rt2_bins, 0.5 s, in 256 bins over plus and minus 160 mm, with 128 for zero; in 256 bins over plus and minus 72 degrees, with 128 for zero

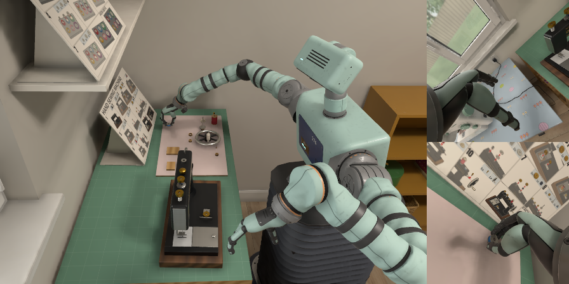R 540 -608 40, 0 0 -100, 94 -33 0, 15, tips 13 25 104, 20 52 105, 6 52 105. L 413 361 343, 0 0 -100, -100 0 0, 81, tips 13 10 103, 18 -89 104, 3 -90 105. Base. Camera 604 809 966, -16 -79 -59, -98 18 3

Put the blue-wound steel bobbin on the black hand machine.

0 135 207 164 128 128 135 255 128 129 128 128 128 128 128 128 128 128 128 128 128 128 128 0 128 128 128 128 128 128 128 128 128 128 128 128
